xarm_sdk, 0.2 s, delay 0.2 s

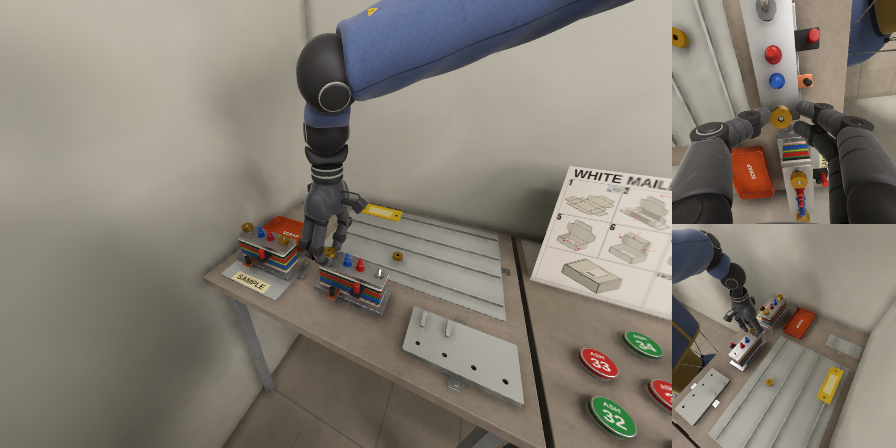R 556 73 114, 0 0 -100, -85 52 0, 31, tips 0 -29 177, 15 24 178, -15 24 178. Base. Head 7 34. Camera 143 8 471, 82 10 -56, 12 -99 0
arm.set_servo_cartesian([555.8, 73.2, 114.3, 180.0, 0.0, -121.4])
arm.set_gripper_position(172)
arm.move_thumb(0.0, -29.1, 177.3)
arm.move_index(15.2, 24.5, 178.1)
arm.move_middle(-15.2, 23.8, 178.0)
base.move(0.0, 0.0, 0.0)
head.move(6.7, 34.0)

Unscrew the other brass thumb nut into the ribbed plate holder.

arm.set_servo_cartesian([561.9, 69.7, 114.9, 179.9, 0.1, -121.1])
arm.set_gripper_position(159)
arm.move_thumb(0.0, -26.3, 176.6)
arm.move_index(15.2, 24.7, 178.2)
arm.move_middle(-15.2, 24.2, 178.1)
base.move(0.0, 0.2, 0.1)
